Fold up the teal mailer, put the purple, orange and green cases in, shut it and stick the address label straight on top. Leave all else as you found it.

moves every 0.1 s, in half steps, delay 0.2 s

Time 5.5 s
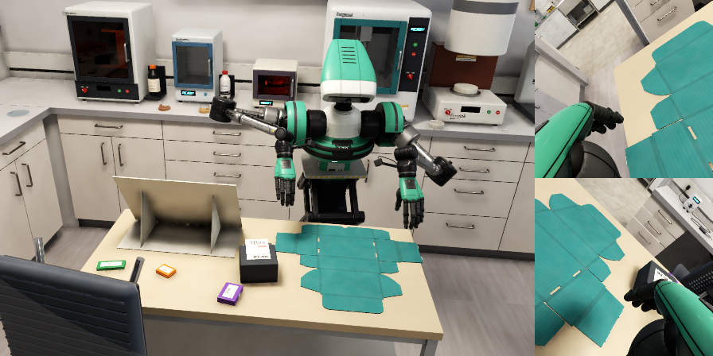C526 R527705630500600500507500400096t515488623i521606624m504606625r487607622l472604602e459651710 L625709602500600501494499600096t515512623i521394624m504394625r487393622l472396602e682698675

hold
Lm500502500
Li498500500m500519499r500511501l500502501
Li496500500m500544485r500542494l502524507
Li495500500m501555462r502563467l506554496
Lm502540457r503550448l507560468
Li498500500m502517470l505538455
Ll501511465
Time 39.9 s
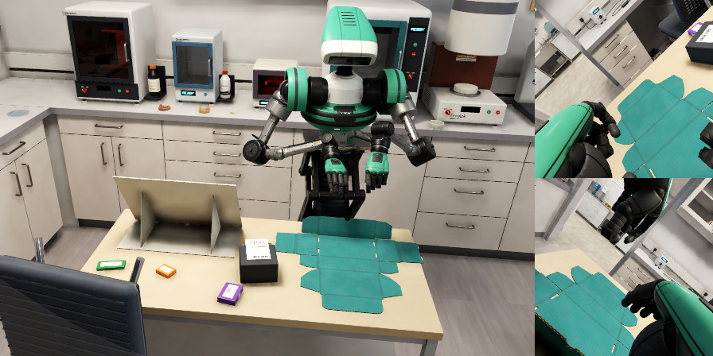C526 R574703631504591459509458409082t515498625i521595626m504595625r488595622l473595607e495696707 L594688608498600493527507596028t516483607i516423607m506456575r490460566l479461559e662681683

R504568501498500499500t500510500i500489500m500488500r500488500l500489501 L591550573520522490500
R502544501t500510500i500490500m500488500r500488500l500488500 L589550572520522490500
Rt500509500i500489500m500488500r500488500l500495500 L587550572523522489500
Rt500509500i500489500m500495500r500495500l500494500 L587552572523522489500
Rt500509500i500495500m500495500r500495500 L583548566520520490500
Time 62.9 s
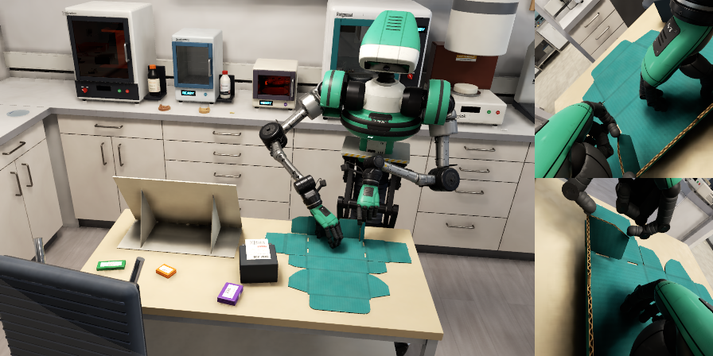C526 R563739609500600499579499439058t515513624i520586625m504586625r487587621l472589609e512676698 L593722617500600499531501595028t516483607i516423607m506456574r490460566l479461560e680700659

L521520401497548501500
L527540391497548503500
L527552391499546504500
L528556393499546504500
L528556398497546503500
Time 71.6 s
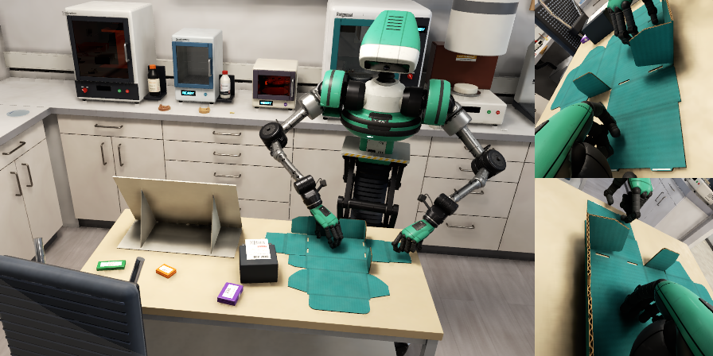C526 R563739609500600499579499439058t515512624i520586625m504586625r487587621l472589609e512676698 L631743595493600498594507533028t516483607i516423607m506456574r490460566l479461560e718682657

L497502497
hold
L496506499
L496508501500502500500
L496510501
L497510497
L499510496
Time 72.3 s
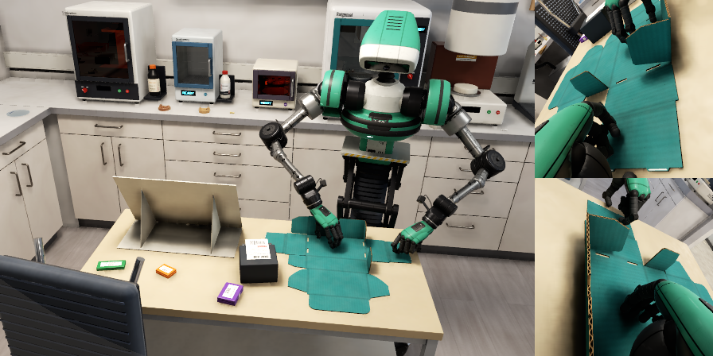C526 R563739609500600499579499439058t515512624i520586625m504586625r487587621l472589609e512676698 L631744596493600498594507533028t516483607i516423607m506456574r490460566l479461560e717683658

L498510495
L497502497
hold
hold
hold
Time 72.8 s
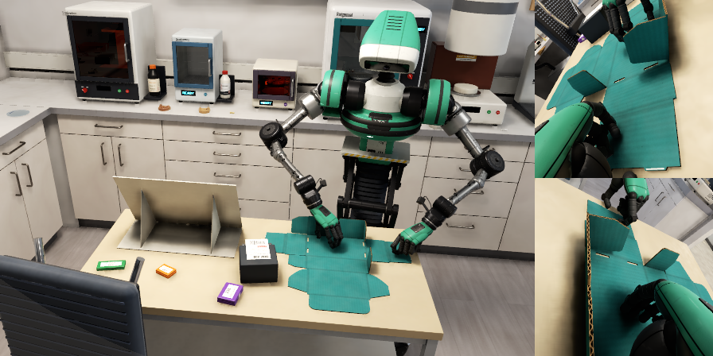C526 R563739609500600499579499439058t515512624i520586625m504586625r487587621l472589609e512676698 L631745596493600498594507533028t516483607i516423607m506456574r490460566l479461560e717683658

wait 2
L488502498t499501500
L477504498
hold
L488504498
Lt501498499
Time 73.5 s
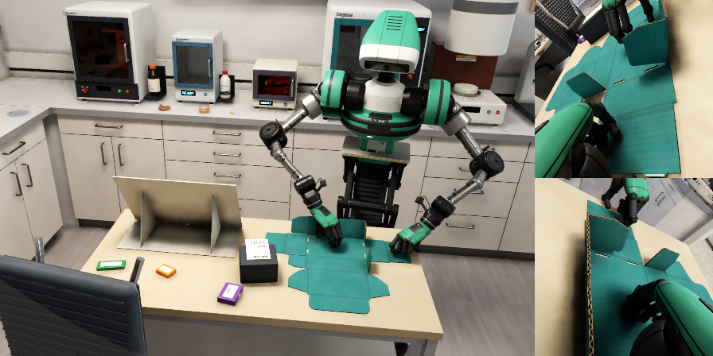C526 R563739609500600499579499439058t515512624i520586625m504586625r487587621l472589609e512676698 L629745596493600497594507533030t515485607i516423607m506456574r490460566l479461560e716684657

hold
hold
Lt502497499
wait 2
Lt502497499
L491504497
L492504497
Lt502496498
hold
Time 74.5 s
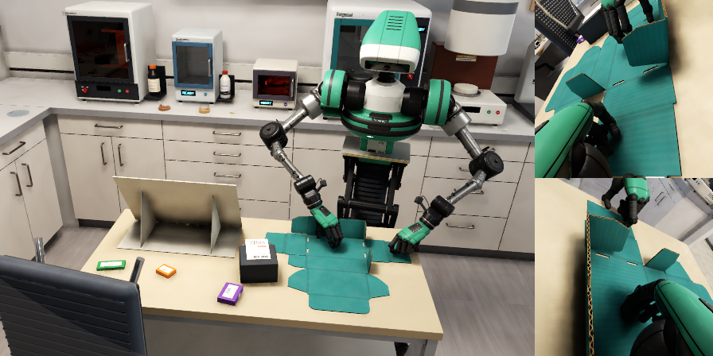C526 R563739609500600499579499439059t515512624i520585625m504586625r487587621l472589609e512676698 L629745596493600497594507532029t516484607i516423607m506456574r490460566l479461560e716684657

L491500497
L488496498t502497499
L488488498
L488476498
L486466497
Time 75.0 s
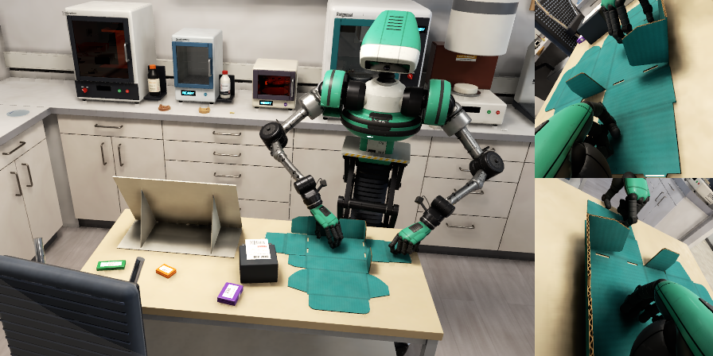C526 R563739609500600499579499439059t515512624i520585625m504586625r487587621l472589609e512676698 L629744596493600498594507532028t516483607i516423607m506456574r490460566l479461560e716683657

L482458498
L482462498
L486478497t502498498
hold
hold
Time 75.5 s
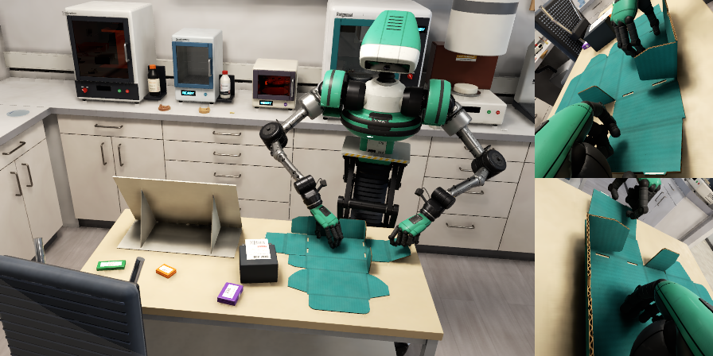C526 R563739609500600499579499439059t515512624i520585625m504586625r487587621l472589609e512676698 L628736596493600497594507532027t517482606i516423607m506456574r490460566l479461560e717681656

hold
L481496500t501500499
L468488501
L457480502
L453482502t501499499
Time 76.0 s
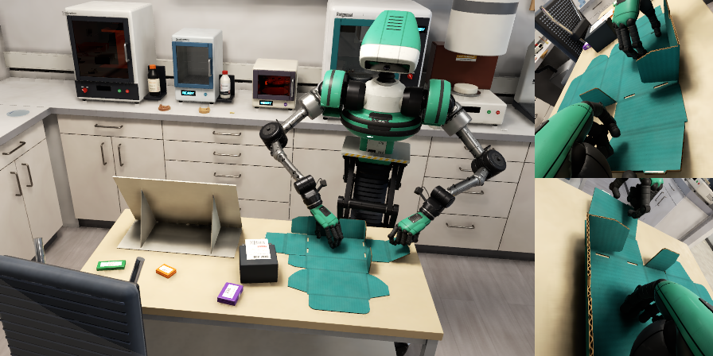C526 R563739609500600499579499439059t515512624i520585625m504586625r487587621l472589609e512676698 L626734596493600497594507533028t517483606i516423607m506456574r490460566l479461560e716682655

L461494501t501499499
L479508499
L510524497
L536536494
L550542492502498501500
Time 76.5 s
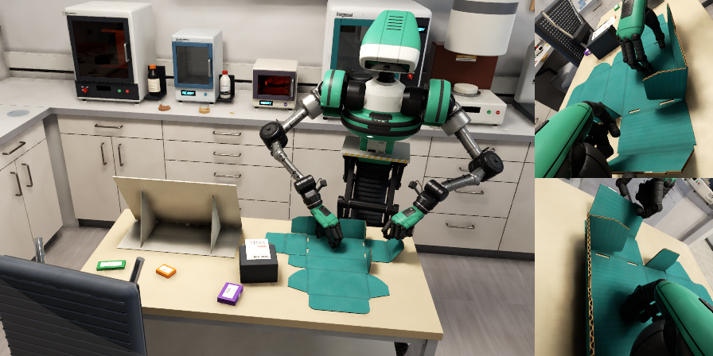C526 R563739610500600499579499439059t514512624i520585625m504586625r487587621l472589609e512676698 L622730596494600497594507532027t516482606i516423607m506456574r490460566l479461560e714682653

L550540490
R490540509 L532546493t499501500
L506552496
L471538498
L449514501
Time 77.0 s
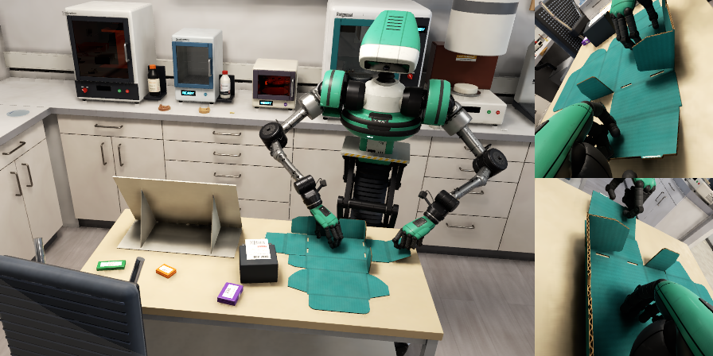C526 R563739609500600499579499439059t515512624i520585625m505587625r487587621l472589609e512676698 L631742595493600498594507533027t517482606i516423607m506456574r490460566l479461560e718682658

L452484498t500501500
L467462492
L470442494
L463432497
L458438500
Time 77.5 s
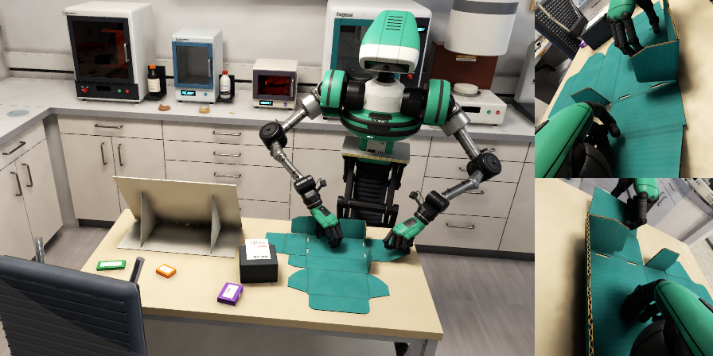C526 R563739609500600499579499439059t515512624i520585625m505587625r487587621l472589609e512676698 L622737596493600498594507533028t516483606i516423607m506456574r490460566l479461560e713684654

L458452500
L460460500
L460464500
L453466500
L451472501
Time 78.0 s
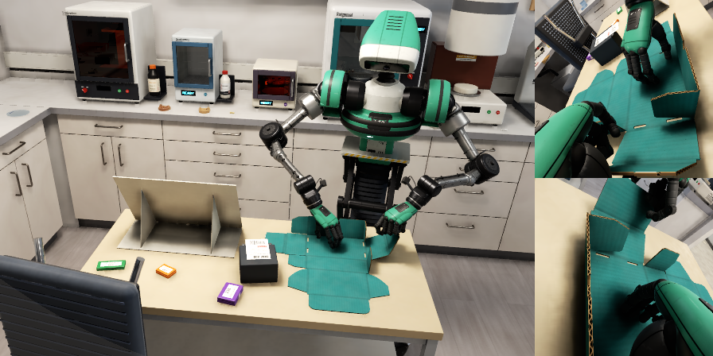C526 R563739609500600499579499439059t515512624i520585625m505587625r487587621l472589609e512676698 L612723596493600498594507533028t516483607i516423607m506456574r490460566l479461560e708684649

L449474501
L447478500t500499500
L444484501r499501500
L444492501
L444496501
